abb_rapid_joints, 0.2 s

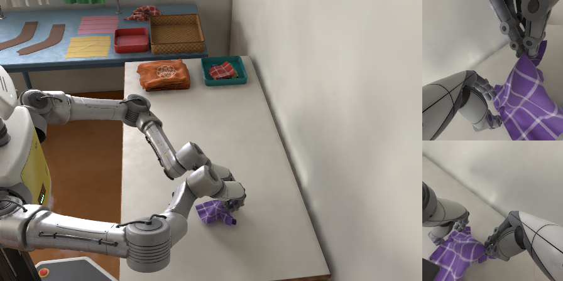R joints 91 44 -102 102 50 -45 91, 717 -29 128, -2 13 -99, 98 20 0, 0, tips 17 40 135, 26 52 135, 6 52 136, -11 51 131. L joints 58 36 -67 99 30 -79 79, 707 87 47, -1 0 -100, -100 -7 1, 43, tips 14 -21 134, 24 -80 135, 7 -80 135, -11 -81 131. Torso joints 674. Base. Camera 498 -952 1288, 12 73 -68, 99 -14 2
T_ROB_R: MoveAbsJ [90.6,43.8,-101.6,101.6,50.2,-45.4,90.8], vmax, fine, tool0;
T_ROB_R: g_MoveTo 0.0;
T_ROB_R: Set_thumb [16.7,40.1,135.3];
T_ROB_R: Set_index [25.8,51.5,134.8];
T_ROB_R: Set_middle [5.9,52.0,135.6];
T_ROB_R: Set_ring [-11.0,51.4,131.0];
T_ROB_L: MoveAbsJ [57.8,35.8,-67.3,99.1,30.2,-79.4,79.1], vmax, fine, tool0;
T_ROB_L: g_MoveTo 43.1;
T_ROB_L: Set_thumb [13.7,-21.1,134.1];
T_ROB_L: Set_index [24.5,-80.4,135.5];
T_ROB_L: Set_middle [6.6,-80.5,135.1];
T_ROB_L: Set_ring [-11.4,-81.3,131.0];
Set_torso [674.3];
Set_base [0.0,0.0,0.0];

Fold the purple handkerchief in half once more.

T_ROB_R: MoveAbsJ [90.3,44.4,-101.3,101.4,51.0,-43.6,89.5], vmax, fine, tool0;
T_ROB_R: Set_thumb [19.7,67.1,124.4];
T_ROB_R: Set_index [20.7,39.0,129.3];
T_ROB_R: Set_middle [6.1,44.6,131.1];
T_ROB_R: Set_ring [-11.0,51.9,131.0];
T_ROB_L: MoveAbsJ [56.8,34.4,-67.9,97.6,28.5,-78.8,79.9], vmax, fine, tool0;
T_ROB_L: g_MoveTo 43.3;
T_ROB_L: Set_thumb [13.5,-20.8,134.2];
T_ROB_L: Set_index [24.9,-80.8,135.5];
T_ROB_L: Set_middle [6.6,-80.5,135.0];
T_ROB_L: Set_ring [-11.4,-80.9,131.5];
